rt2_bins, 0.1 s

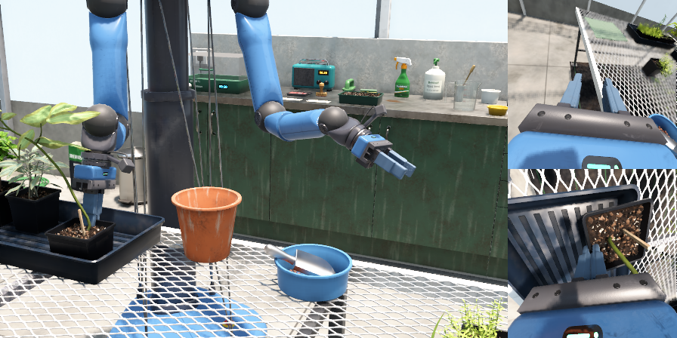R 542 -346 95, 20 -18 -96, 72 -64 27, 4. L 727 346 193, 83 39 -39, 47 -88 11, 40. Camera 1764 -465 553, -89 37 -27, 38 92 1

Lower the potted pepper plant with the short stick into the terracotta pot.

0 128 128 130 128 128 128 255 128 128 128 128 128 128 148
